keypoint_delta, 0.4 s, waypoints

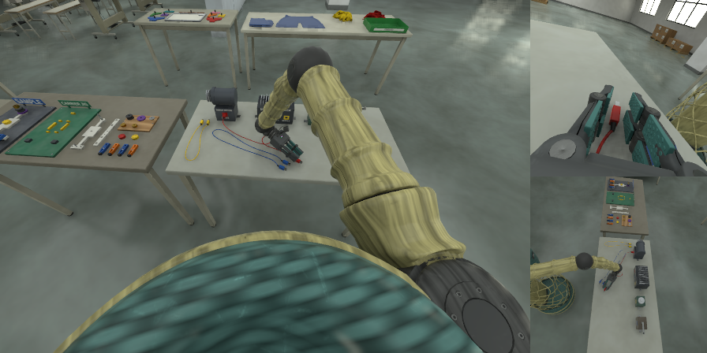R 160 708 652, 74 40 -54, -59 0 -81, 28. Base. Head -14 54. Camera 1600, 0 81 59, 100 0 0

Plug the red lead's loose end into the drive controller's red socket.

R499511500 B500500500
